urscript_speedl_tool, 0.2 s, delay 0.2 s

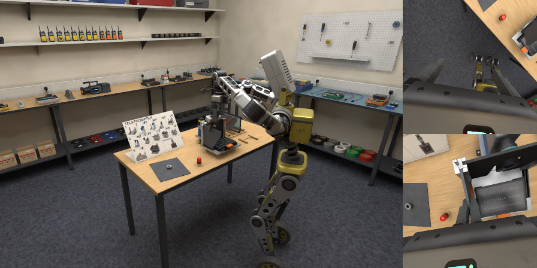R 56 673 1649, -22 94 26, 76 0 65, 5. L 91 437 1263, 0 100 0, 38 0 92, 110. Base. Camera 874, 0 39 92, 100 1 0

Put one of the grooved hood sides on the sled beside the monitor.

speedl(in_tool([-0.008, 0.000, 0.021, 0.00, 0.00, 0.00]), a=5) # right
rq_move(255) # right
speedl(in_tool([0.000, 0.000, 0.000, 0.00, 0.00, 0.00]), a=5) # left
rq_move(0) # left
set_base([0.000, 0.000, 0.00])
